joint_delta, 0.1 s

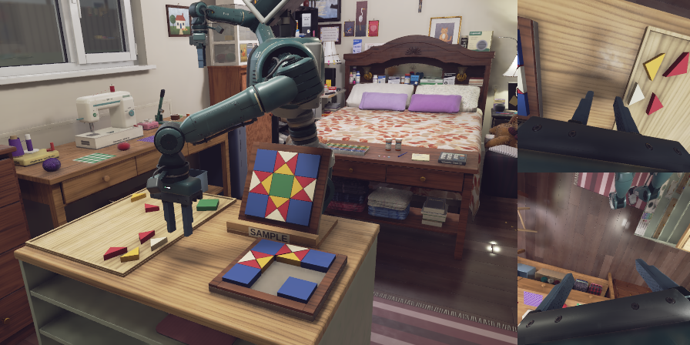R joints -8 122 32 111 -52 97 -145, 343 -330 380, 0 0 -100, 0 100 0, 110. L joints 42 93 -63 89 -87 70 55, 336 580 66, 0 0 -100, 86 -52 0, 37. Torso joints 458. Base. Camera 181 1415 461, -3 -95 -31, -100 4 -3

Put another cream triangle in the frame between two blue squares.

L524418535466446557534500
